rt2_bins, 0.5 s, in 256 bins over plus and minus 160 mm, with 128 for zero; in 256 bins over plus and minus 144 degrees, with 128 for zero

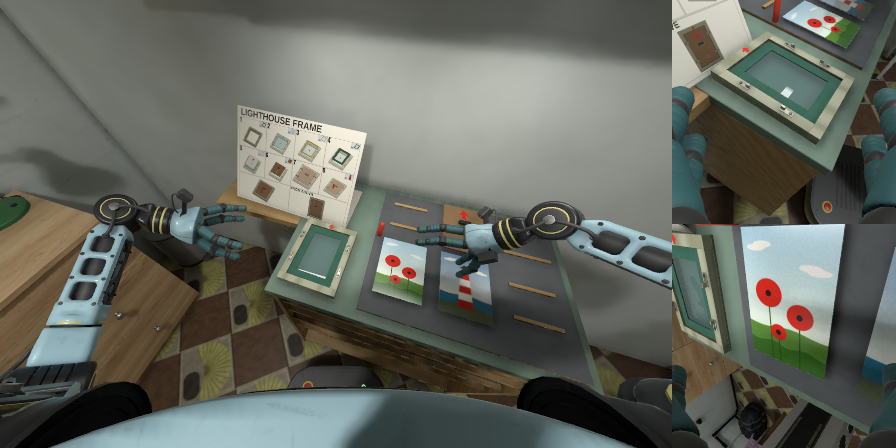R 396 -261 115, 17 56 -81, -26 -77 -59, 112, tips 19 -78 124, 19 78 124, -19 78 124, -19 -78 124. L 443 236 152, 12 -89 -43, -97 -20 16, 112, tips 19 66 131, 19 -66 131, -19 -66 131, -19 66 131. Base. Camera 126 -2 603, 60 -1 -80, -1 -100 0

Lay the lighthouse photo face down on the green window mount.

0 91 76 88 105 135 126 0 128 128 128 128 128 128 128 128 128 128 128 128 128 128 128 128 128 128 0 128 128 128 128 128 128 128 128 128 128 128 128 128 128 128
